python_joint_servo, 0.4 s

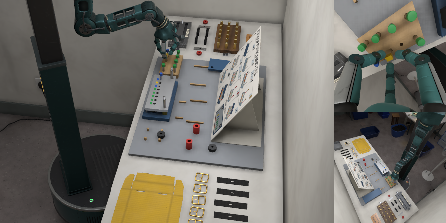R joints 14 -11 116 10 -66 166, 379 -54 80, 1 0 -100, -100 0 -1, 24, tips 0 -20 153, 17 10 153, -18 10 153. Torso joints 841. Base. Camera -193 -1729 1358, 24 70 -68, 94 -34 -2
arm.servo_j([0.237, -0.185, 2.026, 0.168, -1.156, 2.893])
arm.gripper.move(0.024)
arm.move_thumb(0.000, -0.020, 0.153)
arm.move_index(0.017, 0.010, 0.153)
arm.move_middle(-0.018, 0.010, 0.153)
torso.move(0.841)
base.move(0.000, 0.000, 0.000)

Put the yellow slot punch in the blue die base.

arm.servo_j([0.237, -0.190, 2.002, 0.170, -1.125, 2.886])
arm.gripper.move(0.020)
arm.move_thumb(0.000, -0.017, 0.153)
arm.move_index(0.014, 0.008, 0.153)
arm.move_middle(-0.015, 0.008, 0.153)
